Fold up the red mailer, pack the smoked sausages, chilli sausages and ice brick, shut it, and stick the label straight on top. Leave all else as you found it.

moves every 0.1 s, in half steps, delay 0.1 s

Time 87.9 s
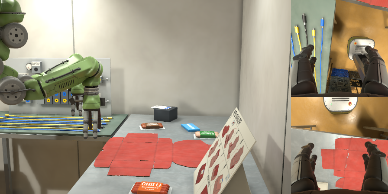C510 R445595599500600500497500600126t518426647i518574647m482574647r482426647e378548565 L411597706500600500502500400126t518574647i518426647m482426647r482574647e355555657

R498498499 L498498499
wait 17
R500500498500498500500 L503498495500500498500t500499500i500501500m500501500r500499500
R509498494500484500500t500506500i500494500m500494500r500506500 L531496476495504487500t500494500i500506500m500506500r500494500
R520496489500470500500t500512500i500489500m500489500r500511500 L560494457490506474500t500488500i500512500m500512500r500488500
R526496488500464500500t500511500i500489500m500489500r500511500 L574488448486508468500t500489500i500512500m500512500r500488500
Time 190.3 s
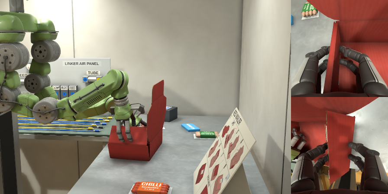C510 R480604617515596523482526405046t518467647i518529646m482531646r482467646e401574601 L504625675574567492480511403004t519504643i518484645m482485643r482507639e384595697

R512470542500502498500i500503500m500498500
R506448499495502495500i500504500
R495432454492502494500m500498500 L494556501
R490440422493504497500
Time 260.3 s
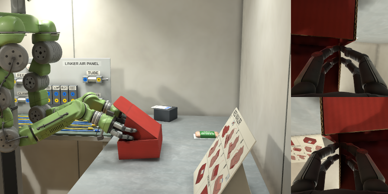C510 R484603618592538491512494599000t518494647i518508647m482507647r482492647e358602596 L489603677593537495503505600000t517507646i518494647m482492647r482507647e361601704

R492504500t500499500i500501500m500501500r500499500
R472494503t500498500i500502500m500502500r500498500
R450480506t500498499i500502499m500502499r500498499
R438474508t500495499i500506499m500506499r500495499
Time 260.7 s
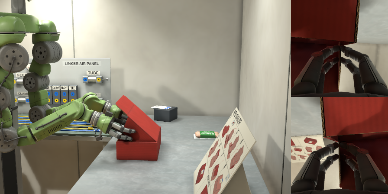C510 R481603618592538490512495599002t518491647i518509647m482509647r482490647e356601595 L489604677592538495503505600000t518508646i518494646m482492647r482507647e361601704

R438472508499500504500t500490499i500510500m500510500r500490500
R446470507496496517500t500485499i500515500m500515500r500485499
R457470508494492528500t500489500
R466472514486488528500i500507500r500494500
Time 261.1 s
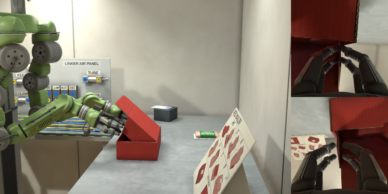C510 R467596620589545492511497599027t518478646i518520647m482520647r482478647e351598590 L489604677592538495503505600000t518508646i518494646m482492647r482507647e361601704

R474472521479484524500r500499500
R479474524476482518500
R481474525472480513500
R483474525471480509500
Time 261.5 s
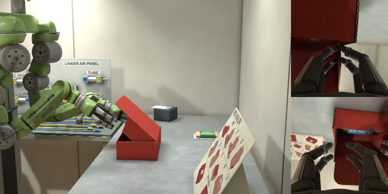C510 R462591624582557494498514599034t518475646i518525647m482525647r482474647e357597593 L489604677592538495503505600000t518508646i518494646m482492647r482507647e361601704

R485474524471480509500
R485474524471478509500
R486476526473478506500
R486476526473478506500
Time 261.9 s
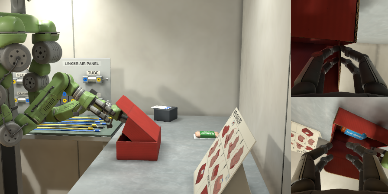C510 R459586629580560493483532593034t518475647i518525647m482525647r482474647e361595594 L489604677592538495503505600000t518508646i518494646m482492647r482507647e361601704

R486476526473478506500
R488474526473478508500
R492476527473478508500
R495476530473478508500 Li499511495m499515492r499488494
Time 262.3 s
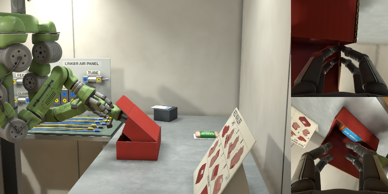C510 R456581634578562494467549580034t518475647i518525647m482525647r482474647e365592597 L489604677592538495503505600000t518508646i518494646m482492647r482507647e361601704

R497476531473478508500
R501476531473476508500
R505476532476476510500
R508476535476476510500
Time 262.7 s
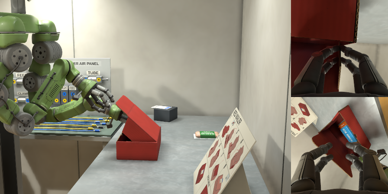C510 R455576641575566494451562562034t518475647i518525647m482525647r482474647e370587602 L489604677592538495503505600000t518508646i518494646m482492647r482507647e361601704

R511476537476476510500
R513476536476476512500
R515476536478476511500
R515478536478474511500
